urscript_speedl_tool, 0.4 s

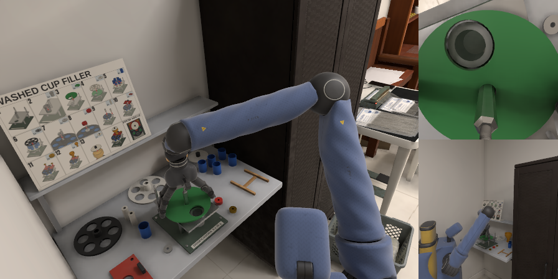R -155 737 735, 0 100 0, -94 0 -33, 152, tips 0 -98 173, 15 95 176, -15 95 175. Base. Camera 838, -5 54 84, 100 10 0

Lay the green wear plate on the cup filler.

speedl(in_tool([0.001, -0.001, 0.025, 0.00, 0.00, 0.00]), a=5)
rq_move(0)
set_thumb([0.000, 0.003, 0.001])
set_index([0.000, 0.000, 0.000])
set_middle([0.000, 0.003, 0.001])
set_base([0.000, 0.000, 0.000])
